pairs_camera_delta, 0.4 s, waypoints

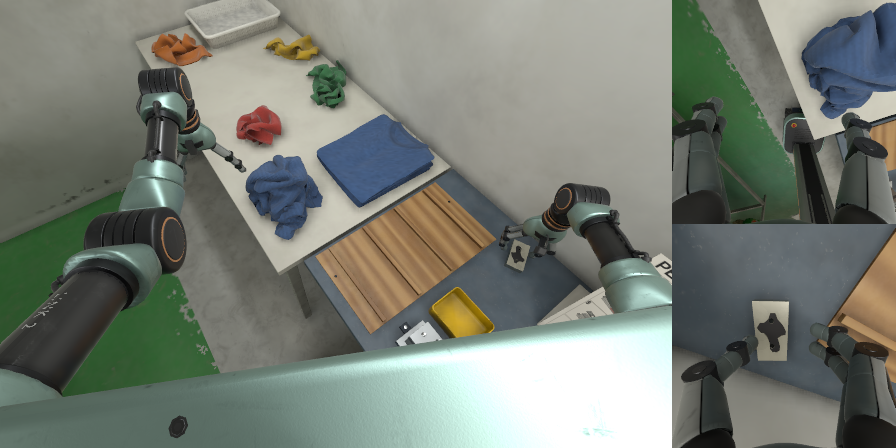R 513 69 827, -1 50 87, -90 -39 21, 57, tips 0 -38 145, 12 36 146, -12 36 146. L -318 -136 759, 0 50 86, 99 -12 7, 126, tips 0 75 145, 12 -74 147, -12 -74 147. Base. Camera 807, 0 -50 -87

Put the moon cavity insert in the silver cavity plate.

R: position x=+21 y=+6 z=+11 rotation rx=+0.2 ry=+2.3 rz=+3.2 grip=+1 thumb thumb_x=+0 thumb_y=-1 thumb_z=+0 index index_x=+0 index_y=+0 index_z=+0 middle middle_x=+0 middle_y=+0 middle_z=+0 | L: position x=+0 y=+0 z=+1 | base forward=+0 left=+0 turn_left=+0.0
